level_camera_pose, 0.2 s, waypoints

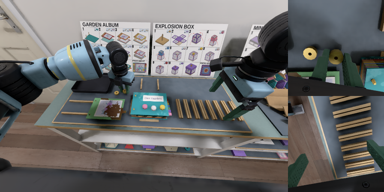R 265 278 198, 0 100 0, 5 0 100, 110. L -105 396 358, 0 100 0, 95 1 -31, 25. Base. Head 3 51. Camera 439, 0 78 63, 100 0 0
R566569300500600500505500600110 L474599339500600500595501469025 B500500500 E500500

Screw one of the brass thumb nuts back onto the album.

R566569300499600500506500600110 L474592339500600500595500469014 B499500500 E499500
